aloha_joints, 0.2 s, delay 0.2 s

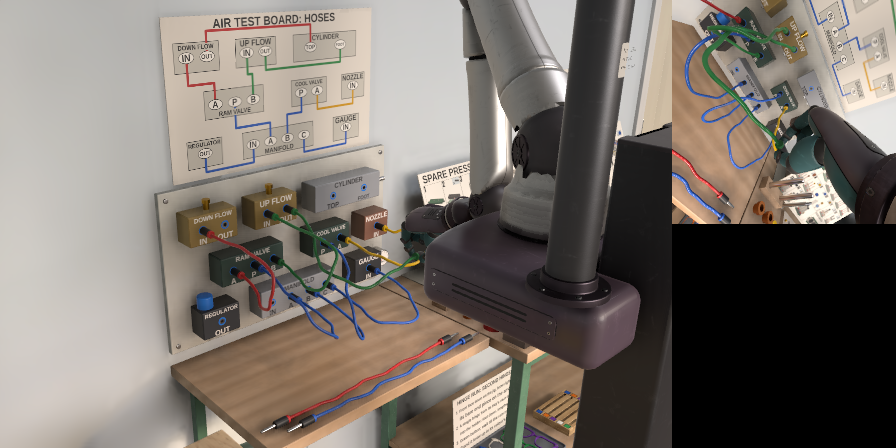R joints 31 56 -1 136 -24 -69 -31, 420 -140 1079, 36 -31 -88, 92 26 29, 2, tips 14 35 124, 16 59 125, 7 45 63, -10 42 56, -22 42 51. Torso joints 965. Base. Camera -405 790 1604, 71 -61 -35, -66 -75 0
[0.548, 0.973, -0.025, 2.377, -0.418, -1.211, -0.542, 0.02, 0.014, 0.035, 0.124, 0.016, 0.059, 0.125, 0.007, 0.045, 0.063, -0.010, 0.042, 0.056, -0.022, 0.042, 0.051, 0.965, 0.000, 0.000, 0.000]

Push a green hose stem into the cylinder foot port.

[0.602, 0.724, -0.093, 2.246, -0.990, -0.907, -0.352, 0.00, 0.017, 0.055, 0.117, 0.019, 0.042, 0.119, 0.007, 0.045, 0.063, -0.011, 0.042, 0.056, -0.022, 0.042, 0.051, 0.965, 0.000, 0.000, 0.000]
